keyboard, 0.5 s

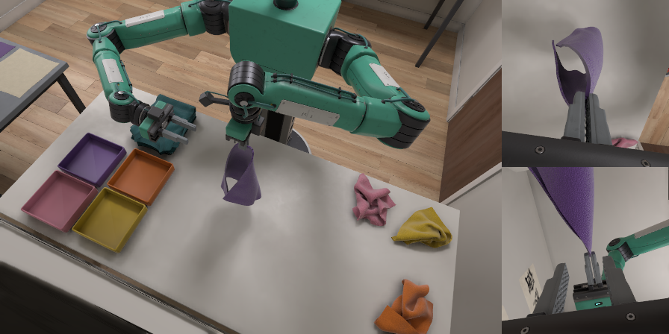R -151 695 508, 93 9 -37, 37 0 93, 39. L 8 647 445, 0 100 0, 40 0 92, 3. Base. Camera 1049, 3 86 50, 100 -4 0

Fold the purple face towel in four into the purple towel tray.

R> d1 s1 L> d1 s1 B -4 143 0.3
